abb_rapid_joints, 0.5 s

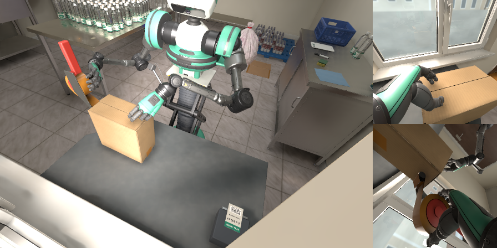R joints -7 29 27 118 99 -46 -146, 511 -342 300, 100 -7 5, 7 100 -2, 96, tips 2 -13 121, 21 108 121, 4 106 123, -14 101 120, -29 90 108. L joints 57 32 -54 111 37 -65 77, 528 -34 263, 9 -58 -81, -100 -3 -9, 43, tips 18 -19 124, 24 -77 125, 7 -76 124, -10 -40 66, -21 -39 60. Torso joints 293. Base. Camera 970 352 792, -66 -23 -72, -40 91 8
T_ROB_R: MoveAbsJ [-6.8,29.2,26.7,118.1,99.1,-46.0,-146.4], vmax, fine, tool0;
T_ROB_R: g_MoveTo 96.0;
T_ROB_R: Set_thumb [1.9,-13.3,120.6];
T_ROB_R: Set_index [21.4,108.4,121.3];
T_ROB_R: Set_middle [3.9,106.2,122.7];
T_ROB_R: Set_ring [-14.1,100.7,120.1];
T_ROB_R: Set_little [-29.5,89.8,108.5];
T_ROB_L: MoveAbsJ [57.4,31.8,-54.4,111.1,37.4,-65.4,77.1], vmax, fine, tool0;
T_ROB_L: g_MoveTo 42.7;
T_ROB_L: Set_thumb [17.9,-19.1,124.1];
T_ROB_L: Set_index [23.5,-77.5,125.2];
T_ROB_L: Set_middle [7.0,-76.2,124.3];
T_ROB_L: Set_ring [-9.9,-40.2,66.2];
T_ROB_L: Set_little [-21.5,-39.3,59.6];
Set_torso [292.7];
Set_base [0.0,0.0,0.0];

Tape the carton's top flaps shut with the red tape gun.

T_ROB_R: MoveAbsJ [-6.7,29.1,25.4,119.0,97.7,-44.9,-145.3], vmax, fine, tool0;
T_ROB_R: g_MoveTo 90.3;
T_ROB_R: Set_thumb [-2.3,25.4,123.5];
T_ROB_R: Set_index [20.0,100.4,123.8];
T_ROB_R: Set_middle [3.6,94.4,123.6];
T_ROB_R: Set_ring [-12.8,89.1,121.1];
T_ROB_R: Set_little [-26.3,80.1,110.3];
T_ROB_L: MoveAbsJ [57.0,31.6,-54.9,110.5,37.0,-65.4,77.2], vmax, fine, tool0;
T_ROB_L: g_MoveTo 51.2;
T_ROB_L: Set_thumb [10.3,-12.6,124.1];
T_ROB_L: Set_index [23.5,-77.2,125.1];
T_ROB_L: Set_middle [4.4,-79.0,125.9];
T_ROB_L: Set_little [-21.0,-39.3,59.6];
